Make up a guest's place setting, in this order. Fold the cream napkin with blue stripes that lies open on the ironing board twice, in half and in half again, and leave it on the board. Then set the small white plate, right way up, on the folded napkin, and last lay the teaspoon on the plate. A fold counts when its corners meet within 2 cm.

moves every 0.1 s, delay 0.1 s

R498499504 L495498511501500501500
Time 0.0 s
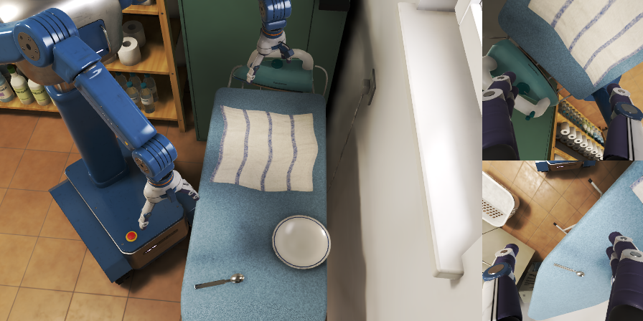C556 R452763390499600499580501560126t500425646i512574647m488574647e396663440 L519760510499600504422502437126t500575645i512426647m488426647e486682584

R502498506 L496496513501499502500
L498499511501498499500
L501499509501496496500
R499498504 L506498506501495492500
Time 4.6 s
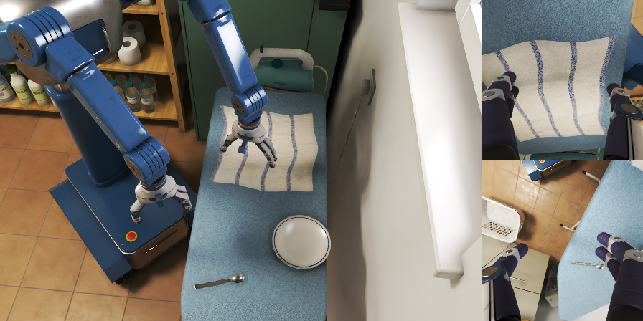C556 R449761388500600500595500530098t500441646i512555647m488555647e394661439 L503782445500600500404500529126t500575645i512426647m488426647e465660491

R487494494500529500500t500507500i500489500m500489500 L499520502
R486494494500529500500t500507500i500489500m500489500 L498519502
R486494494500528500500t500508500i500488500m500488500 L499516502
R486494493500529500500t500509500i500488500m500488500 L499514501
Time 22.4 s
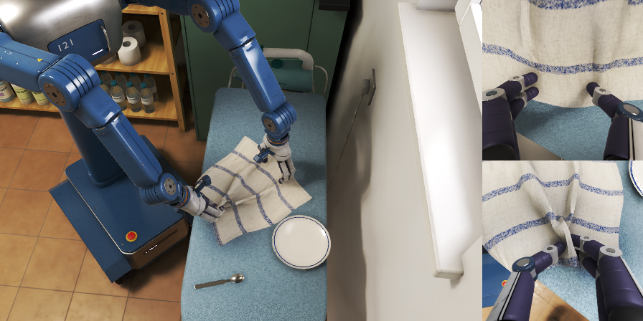C556 R479797410553582523556487418000t500497646i512513646m488513646e402687433 L523798445500600499437501577071t500544646i512456647m488456647e478683490

Rt500509495i500490497m500490497
Li500499500
Li500500501m500499500
Li500500501m500500499
Li500500501m500500499
Lt500501499i500500499m500501500
Lt500497500i500503500m500504501
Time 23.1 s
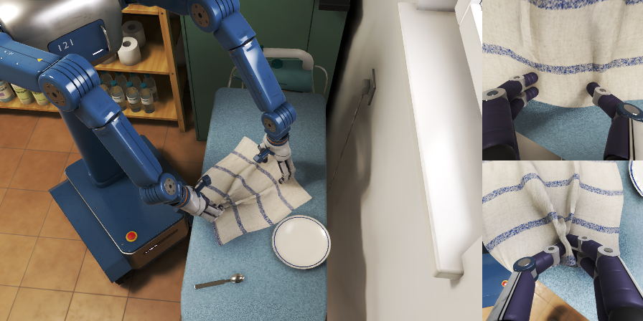C556 R479797410553582523556487418000t500498644i512511646m488510646e402687433 L523798444500600499437501577071t500544645i512457647m488457646e478682491

Lt500495500i500505500m500506501
Rt500507497i500493498m500494498
Rt500504498i500496499m500497499 Lt500495500i500505500m500505500
Lt500495500i500505500m500505500
Rm500496499 Lt500495500i500505500m500505500
Lt500495500i500505500m500505500
Rt500503499i500497499m500497499 Lt500495500i500505500m500505500
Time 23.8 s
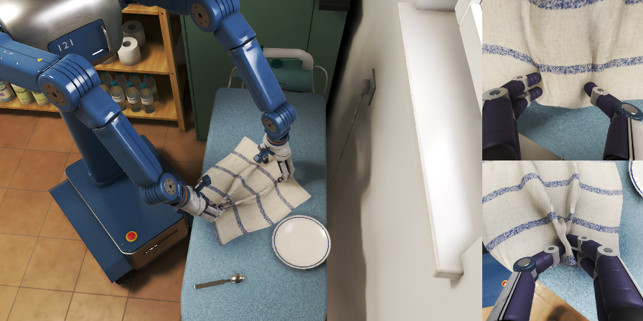C556 R479797410553582523556487418000t500498645i512510646m488510646e402687433 L523798445500600499437501577060t500540646i512462647m488463647e478683491

Lt500495500i500505500m500505500
Lt500495500i500505500m500505500
Lt500495500i500505500m500505500
Lt500495500i500505500m500505500
L499502503t500495500i500505500m500505500
Lt500495500i500505500m500505500
Lt500494500i500505500m500505500
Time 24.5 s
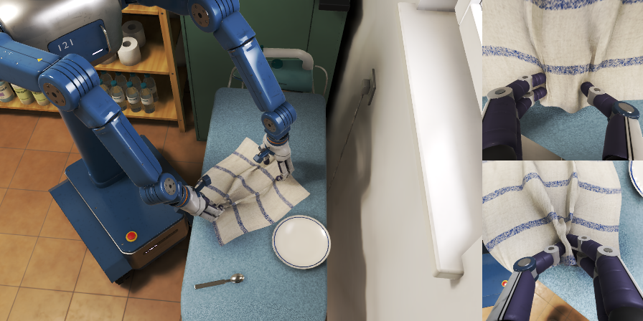C556 R479797410553582523556487418000t500498645i512511646m488510646e402687433 L523798445500600499437501577047t500534646i512470647m488470647e478683490

Li500505500m500506500
Lt500494500i500505500m500506500
Lt500494500i500505500m500506500
Li500506500m500506500
Lt500494500i500506500m500506500
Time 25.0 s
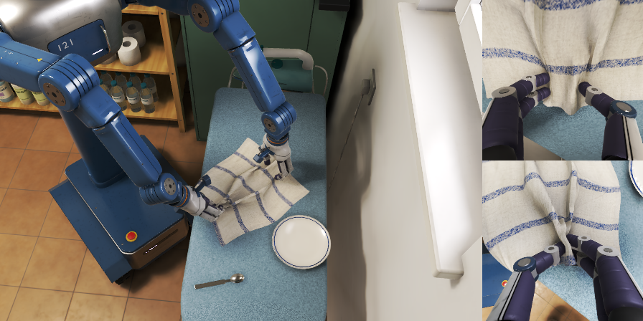C556 R479797410553582523556487418000t500498645i512511646m488510646e402687433 L523798445500600499437501577039t500531646i512475647m488476647e478683490

Ri500496499 Lt500494500i500506500m500506500
Rt500504498 Lt500493500i500506500m500506500
Li500506500m500506500
Ri500496498m500496499 Lt500493499i500506500m500506500
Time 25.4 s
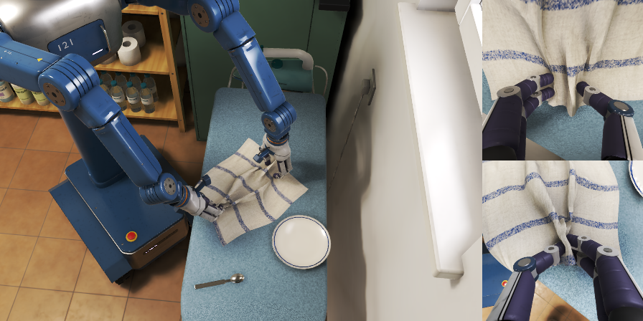C556 R479797410553582523556487418000t500498645i512510647m488510646e402687433 L523798445500600500437500577031t500528646i512480647m488481647e478683490

Rt500505498 Lt500493499i500506500m500506500
Ri500495498 Lt500493499i500506499m500506499
Rt500504498i500496499m500497499 Lt500494500i500506500m500506500
Lt500494500i500506500m500506500
